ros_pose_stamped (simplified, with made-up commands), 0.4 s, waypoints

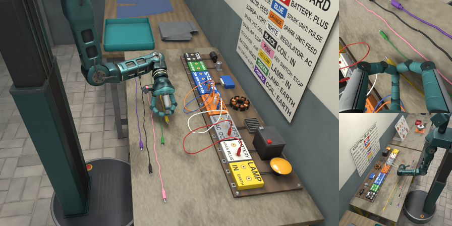R 354 -82 39, 5 -55 -83, -8 83 -56, 2, tips 0 -6 133, 9 5 136, -9 5 137. Base. Camera 232 -894 755, 13 75 -65, 99 -14 3
pose: {position: {x: 0.3544, y: -0.0819, z: 0.0390}, orientation: {x: -0.048, y: 0.956, z: -0.290, w: 0.014}}
gripper: {position: 0.0018}
thumb: {thumb_x: 0.0000, thumb_y: -0.0062, thumb_z: 0.1327}
index: {index_x: 0.0095, index_y: 0.0055, index_z: 0.1364}
middle: {middle_x: -0.0091, middle_y: 0.0052, middle_z: 0.1366}
base: {forward: 0.0000, left: 0.0000, turn_left: 0.000}

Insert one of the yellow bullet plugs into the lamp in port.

pose: {position: {x: 0.3567, y: -0.0849, z: 0.0586}, orientation: {x: -0.026, y: 0.960, z: -0.276, w: 0.026}}
gripper: {position: 0.0000}
thumb: {thumb_x: 0.0000, thumb_y: 0.0002, thumb_z: 0.1301}
index: {index_x: -0.0056, index_y: -0.0026, index_z: 0.1249}
middle: {middle_x: 0.0059, middle_y: -0.0038, middle_z: 0.1250}
